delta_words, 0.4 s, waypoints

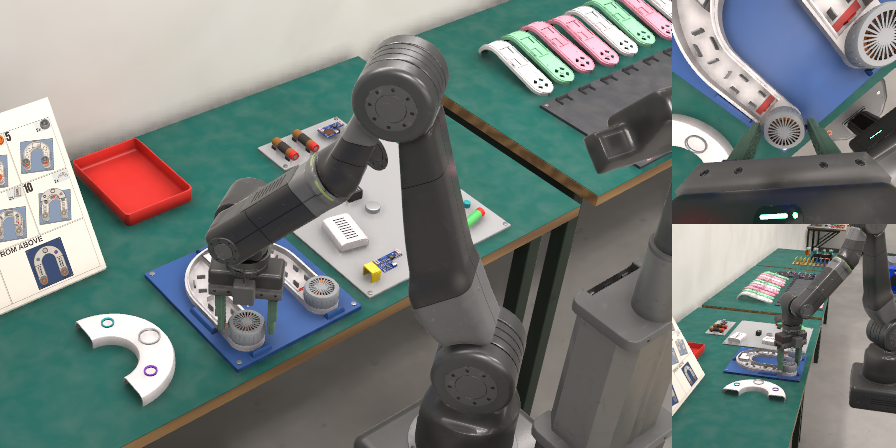R -70 1221 1270, 0 100 0, 100 0 -7, 66. Base. Camera 1259, 4 62 78, 100 -6 0

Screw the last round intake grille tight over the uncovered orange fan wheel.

R right 0 ccw 52 B500500500
